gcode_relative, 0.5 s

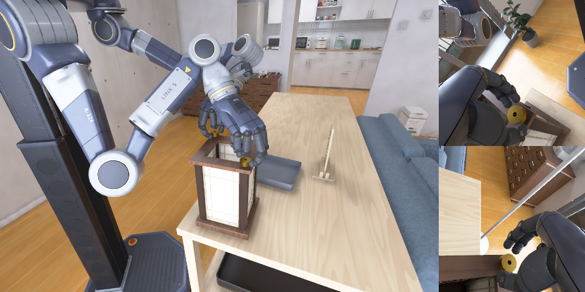R 469 -288 258, 2 1 -100, 55 -84 1, 31, tips 15 23 125, 24 69 125, 7 70 125, -10 40 66, -21 39 60. L 409 -124 252, 0 0 -100, 84 55 0, 31, tips 15 -24 124, 24 -70 126, 7 -70 125, -10 -40 66, -21 -39 59. Base. Camera 368 -698 512, 8 88 -47, 99 -11 -3

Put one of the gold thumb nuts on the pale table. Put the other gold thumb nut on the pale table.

T1 G91 G1 X-4.4 Y-1.7 Z-3.5 A-0.3 B0.9 C-1.8 S31.5
T2 G91 G1 X-0.5 Y-0.2 Z0.1 A0.0 B0.1 C-1.3 S31.9
